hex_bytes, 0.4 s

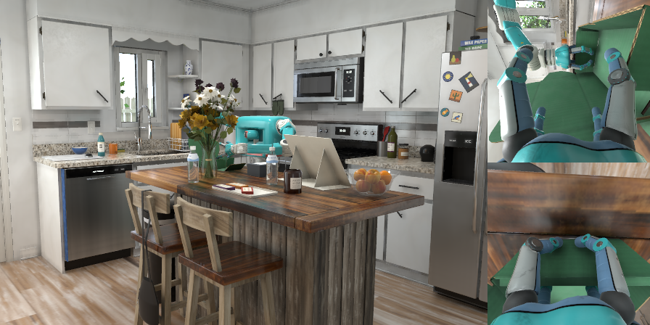R -289 379 3127, -1 100 1, 100 1 -7, 29, tips 0 -21 123, 21 0 123, 0 21 123, -21 0 124. L -145 278 2972, -65 11 75, 59 70 40, 126, tips 0 71 124, 70 0 123, 0 -70 123, -70 0 123. Base. Camera 1340, 0 12 99, 100 0 0

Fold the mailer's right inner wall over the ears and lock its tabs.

800800800800800800C578008008008008008008008008007F98007F37CF8297FF8008008002C280076E7F574C8008018008AD8018C4800808800800800
